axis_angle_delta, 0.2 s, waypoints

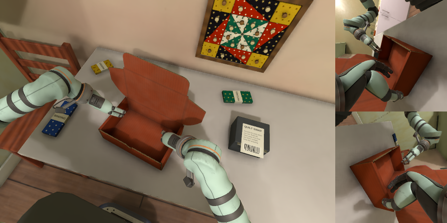R 445 -119 81, 48 -5 -88, 12 99 1, 26, tips 12 21 104, 18 61 105, 3 59 105. L 467 124 84, 47 -4 -88, 7 100 -1, 51, tips 12 -10 105, 18 -75 105, 3 -72 105. Base. Camera 189 -165 659, 52 16 -84, 39 -92 6

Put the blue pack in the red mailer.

right position: -0.6 -0.5 2.8; rotation: 0.22 0.96 -0.17 0.7; gripper: 2.6; thumb: 0.0 -0.1 0.0; index: 0.0 -0.1 0.0; middle: 0.0 0.0 0.0
left position: -1.1 1.7 2.6; rotation: 0.08 0.99 0.12 0.7; gripper: 7.3; thumb: 0.1 1.2 0.0; index: 0.0 -0.9 0.0; middle: 0.0 -0.9 0.0
base: 0.0 0.0 0.0
